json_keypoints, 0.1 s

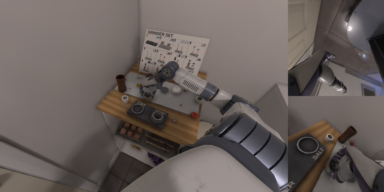R 500 -366 892, 0 0 -100, 87 50 0, 48, tips 15 14 124, 24 78 126, 6 77 125, -10 40 59, -21 39 54. L 118 216 583, -98 2 -21, -19 -46 87, 96, tips 15 12 123, 21 -106 124, 4 -106 125, -13 -107 122, -28 -104 102. Base. Head -37 47. Camera 114 -48 1413, 55 -41 -73, -60 -80 0
{"right": {"points": [499.9, -366.7, 1012.2, 470.2, -383.3, 892.2, 529.3, -349.2, 892.3], "thumb": [15.0, 14.3, 124.4], "index": [24.2, 78.1, 125.6], "middle": [6.1, 77.1, 125.1], "ring": [-9.6, 39.7, 58.9], "little": [-21.1, 39.4, 53.7]}, "left": {"points": [235.0, 212.7, 607.4, 106.3, 189.2, 633.0, 128.9, 242.1, 532.2], "thumb": [15.0, 12.0, 123.1], "index": [21.1, -105.6, 124.2], "middle": [4.0, -106.2, 125.3], "ring": [-12.6, -106.9, 121.5], "little": [-28.2, -104.4, 102.2]}, "base": [0.0, 0.0, 0.000], "head": [-0.645, 0.820]}

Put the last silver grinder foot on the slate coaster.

{"right": {"points": [491.7, -347.8, 1039.0, 468.5, -360.9, 919.0, 514.9, -334.0, 919.1], "thumb": [16.8, 33.2, 121.5], "index": [23.0, 68.3, 124.4], "middle": [6.1, 68.5, 123.1], "ring": [-9.6, 40.3, 57.6], "little": [-21.0, 40.4, 52.3]}, "left": {"points": [234.9, 212.8, 607.4, 106.2, 189.3, 633.0, 128.9, 242.2, 532.2]}, "base": [-0.1, -0.1, 0.000]}
